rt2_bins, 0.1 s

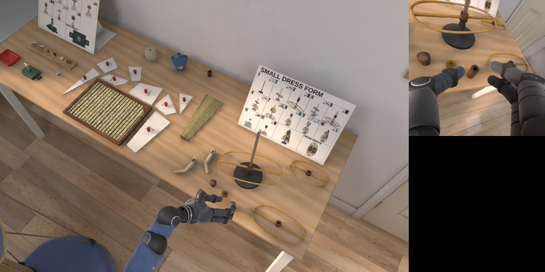R 796 -285 851, 81 -6 -58, 16 -93 32, 45, tips 0 -34 177, 15 33 178, -15 33 178. Base. Camera 487 -630 2087, 28 44 -85, 84 -54 0

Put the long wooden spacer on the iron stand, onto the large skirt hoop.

0 129 128 126 128 128 128 181 128 128 128 128 128 128 128 128 128 128 128 128
